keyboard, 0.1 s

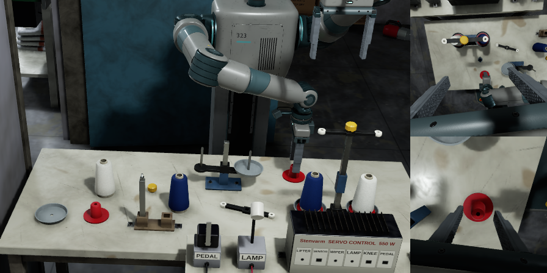R 349 1114 1753, 0 100 0, 1 0 100, 66. L 386 631 1554, 0 100 0, -100 0 -9, 128. Base. Camera 1169, 2 50 86, 100 -4 0

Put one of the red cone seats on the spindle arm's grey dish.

R> f6 x3
